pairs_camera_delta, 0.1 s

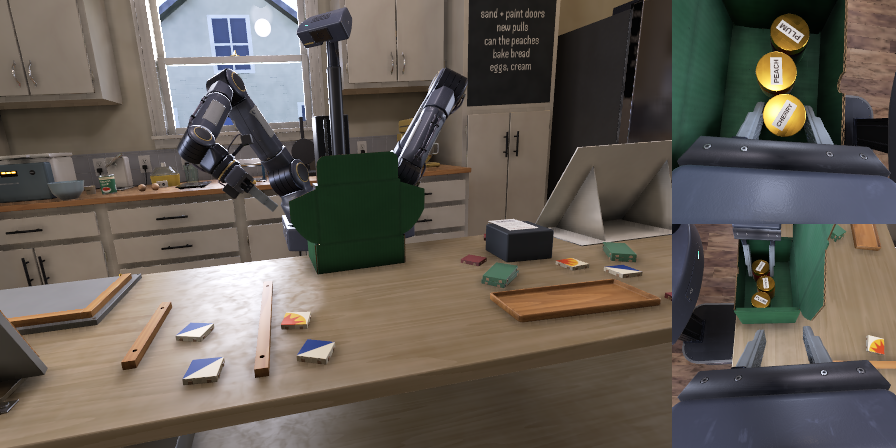R -159 -46 890, 75 63 20, 20 7 -98, 50. L 79 56 1009, -49 87 8, -21 -21 96, 51. Base. Camera 1142, -6 -97 -22

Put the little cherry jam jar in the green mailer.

R: position x=+0 y=+0 z=+0 rotation rx=-0.1 ry=+0.0 rz=+0.0 | L: position x=+0 y=+3 z=+1 rotation rx=+0.1 ry=-0.1 rz=+0.0 grip=+13 | base forward=+0 left=+0 turn_left=+0.0
